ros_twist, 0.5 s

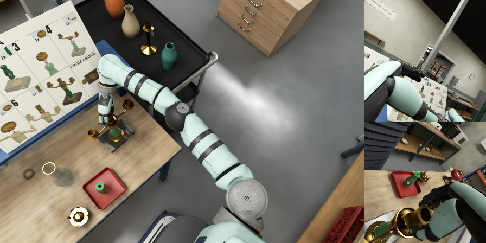R 575 -235 1081, 0 0 -100, -33 94 0, 32, tips 12 17 104, 20 62 105, 5 62 106. L 432 229 1434, -3 -100 -6, -96 4 -27, 81, tips 13 10 103, 18 -89 104, 3 -89 105. Base. Camera 188 -22 1952, 17 -39 -91, -80 -59 11

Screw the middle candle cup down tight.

right_twist: {linear: {x: 0.000, y: 0.000, z: 0.000}, angular: {x: 0.00, y: 0.00, z: 0.00}}
right_gripper: {position: 0.018}
right_thumb: {thumb_x: 0.000, thumb_y: 0.013, thumb_z: 0.000}
right_index: {index_x: 0.000, index_y: -0.017, index_z: 0.000}
right_middle: {middle_x: 0.000, middle_y: -0.020, middle_z: 0.000}
left_twist: {linear: {x: 0.000, y: -0.001, z: 0.000}, angular: {x: 0.00, y: 0.00, z: 0.00}}
left_gripper: {position: 0.081}
left_thumb: {thumb_x: 0.000, thumb_y: 0.000, thumb_z: 0.000}
left_index: {index_x: 0.000, index_y: 0.000, index_z: 0.000}
left_middle: {middle_x: 0.000, middle_y: 0.000, middle_z: 0.000}
cmd_vel: {linear: {x: 0.000, y: 0.000}, angular: {z: 0.000}}
